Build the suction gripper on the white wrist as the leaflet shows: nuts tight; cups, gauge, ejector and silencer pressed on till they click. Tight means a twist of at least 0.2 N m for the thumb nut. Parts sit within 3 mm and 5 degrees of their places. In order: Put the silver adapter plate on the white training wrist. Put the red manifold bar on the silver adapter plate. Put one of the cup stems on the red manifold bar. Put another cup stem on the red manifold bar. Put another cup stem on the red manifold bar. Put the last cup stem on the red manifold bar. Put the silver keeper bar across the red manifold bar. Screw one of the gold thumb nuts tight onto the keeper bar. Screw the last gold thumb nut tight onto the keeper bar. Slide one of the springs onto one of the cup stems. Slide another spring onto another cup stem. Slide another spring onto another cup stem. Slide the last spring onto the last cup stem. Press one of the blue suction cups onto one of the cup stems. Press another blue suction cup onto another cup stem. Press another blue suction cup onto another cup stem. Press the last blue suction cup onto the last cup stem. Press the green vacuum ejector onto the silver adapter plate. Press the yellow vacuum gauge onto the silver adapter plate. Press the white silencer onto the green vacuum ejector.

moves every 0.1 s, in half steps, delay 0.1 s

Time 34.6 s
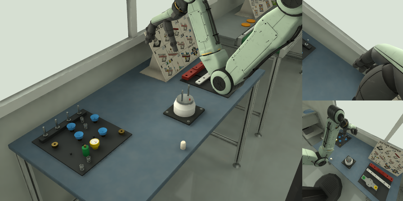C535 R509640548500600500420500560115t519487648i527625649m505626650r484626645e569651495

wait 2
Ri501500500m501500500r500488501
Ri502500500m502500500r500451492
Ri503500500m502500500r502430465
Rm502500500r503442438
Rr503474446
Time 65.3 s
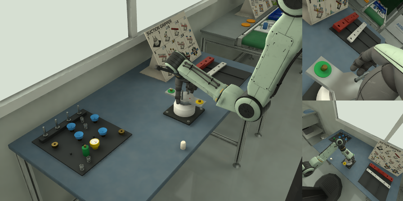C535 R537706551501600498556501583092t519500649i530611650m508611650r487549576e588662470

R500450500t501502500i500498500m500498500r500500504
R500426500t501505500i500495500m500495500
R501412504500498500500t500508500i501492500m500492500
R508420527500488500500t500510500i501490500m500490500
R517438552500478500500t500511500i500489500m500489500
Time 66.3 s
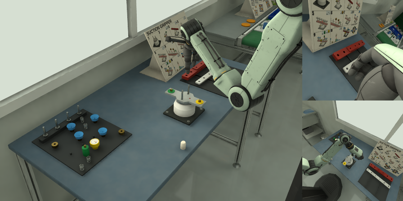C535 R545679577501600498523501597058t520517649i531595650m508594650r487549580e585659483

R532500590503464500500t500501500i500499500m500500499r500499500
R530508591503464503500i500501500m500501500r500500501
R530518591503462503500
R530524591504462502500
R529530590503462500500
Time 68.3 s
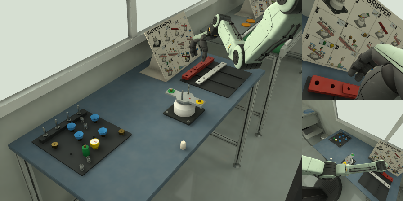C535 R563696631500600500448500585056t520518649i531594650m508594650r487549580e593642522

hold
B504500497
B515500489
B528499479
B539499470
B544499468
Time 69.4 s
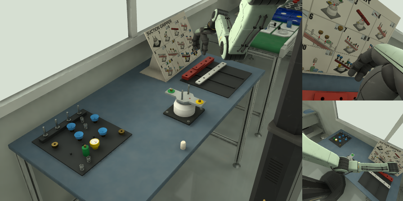C535 R569696653500600500460500592056t520518649i531594650m508594650r487549580e584642541

hold
R499500501
hold
hold
hold
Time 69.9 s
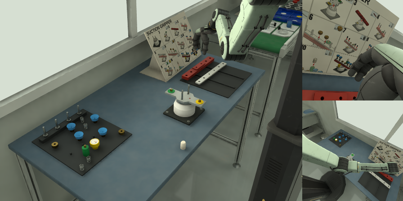C535 R568696653500600500460500592056t520518649i531594650m508594650r487549580e584642541

hold
R500502500
R499518501e500516500
R500534500e500534500
R500544500e500542500
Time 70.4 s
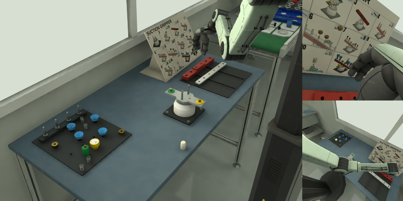C535 R568699653500600500460500592056t520518649i531594650m508594650r487549580e584645541

R500542500e500542500
R499538499e500542500
R499524499e500534500
R500508500
hold
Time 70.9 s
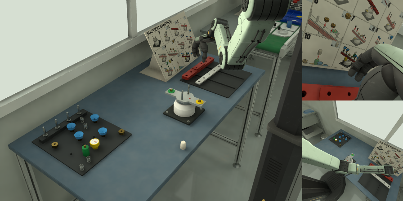C535 R568708653500600500460500592056t520518649i531594650m508594650r487549580e584654541

hold
hold
hold
R500502500500492500500
R500504500500482500500
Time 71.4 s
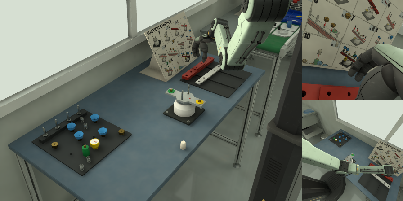C535 R568708653500600500458500591056t520518649i531594650m508594650r487549580e584654541

R500504500500474500500
R499504501500470500500
R499506501500468500500
R499504501500466500500
R499504499500468500500
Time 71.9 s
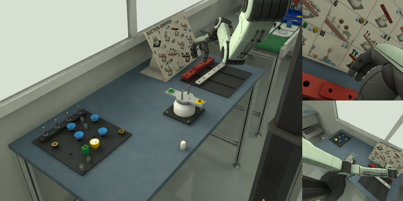C535 R568710653501600501433500575056t520518649i531594650m508594650r487549580e587648548

R499504499499474501500
R500504500499480501500
R500502500500486500500
R500500500500492500500
hold
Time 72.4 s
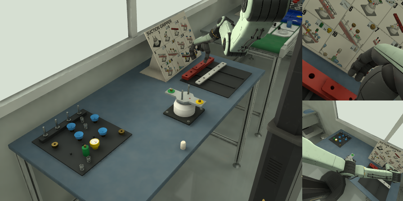C535 R568711653500600500421500562056t520518649i531594650m508594650r487549580e589643553

hold
hold
R501522499
R503542497500502500500
R503550497
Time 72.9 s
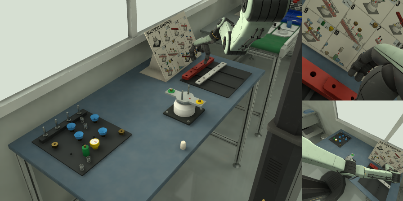C535 R568715652500600500422500562056t520518649i531594650m508594650r487549580e589642554

R501548499t500502500i500498500m500498500
R500536500t500505500i500495500m500495500
R500518500t500509500i500492500m500492500
R500508500t500511500i500490500m500490500
Rt500499500i500499500m500500499
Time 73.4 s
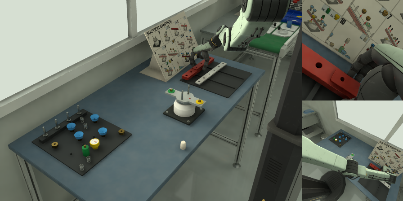C535 R568723653500600500422500562042t520527649i531587650m508587650r487549580e589638556

Rt500505498i499498499m500498498r500500498
Rt502521495i499491498m499491497r500500496
Rt503534489i498483496m499484495
R500498500t503533490i498483496m499484495r500500496
Rt503535488i498480495m499480494r500500497
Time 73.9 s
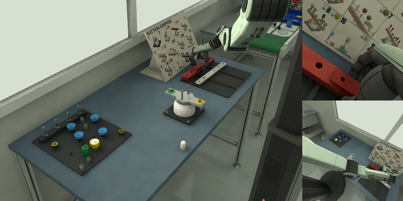C535 R568724652500600500422500562038t520529648i530586650m508587649r487549576e589639556

Rr500500497
Rm500481494r500501497
Rr500501497
R501498499
R501496499r500501497
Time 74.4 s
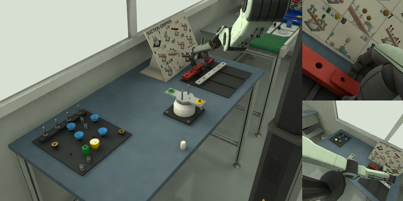C535 R568724652500600500422500562038t519529648i530586650m508586649r487550571e589639556

hold
hold
R501476499r500501498
R502458496
R504452486501502501500
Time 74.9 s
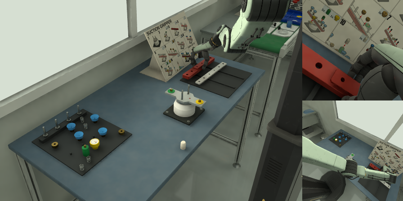C535 R569720652500600500422500562038t519529648i530585650m508586649r486551567e589642553

R506454471500504500500
R508460464500506500500
R511464461500506500500
R514470450499508501500
R513470440499510501500
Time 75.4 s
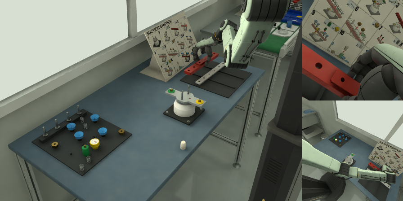C535 R572710642500600501426499567038t519529648i530585650m508586649r486551567e589655539

R515470433499510499500
R518468427499510499500
R520468420499512501500
R522466413499514501500
R525462408499514501500
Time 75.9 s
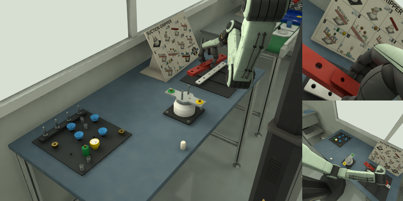C535 R577702621500600501434499575038t519529648i530585650m508586649r486551567e589667518

R525462405499514499500
R524462404499514499500
R524462404497516500500
R524462404497516500500
R527464404497514500500
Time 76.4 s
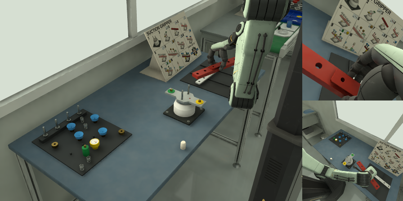C535 R584692594500600501446499584038t519529648i530585650m508586649r486551567e587674496

R525464405497514500500
R521466415497512500500
R520470426497512500500
R516476443497510500500
R511482458497506500500
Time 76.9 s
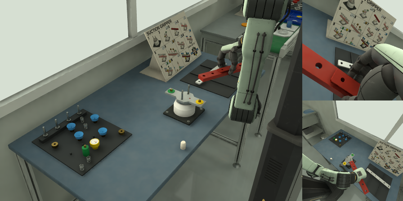C535 R590684572500600501456499590038t519529648i530585650m508586649r486551567e584676480

R507490478
hold
hold
R499496501
hold
